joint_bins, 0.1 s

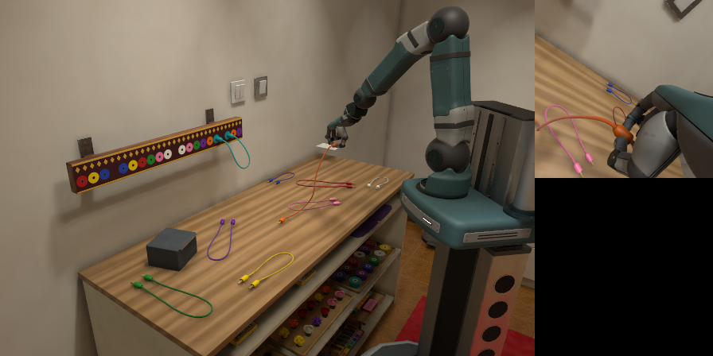R joints 67 4 131 7 -3, 247 -411 1062, -2 -2 -100, 42 -91 1, 3, tips 18 34 106, 18 59 108, 7 44 63. Torso joints 673. Base. Camera 710 968 1506, -13 -92 -37, -99 15 0

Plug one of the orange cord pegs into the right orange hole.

132 141 133 110 128 0 128 128 128 128 128 128 128 128 128 128 128 128 128
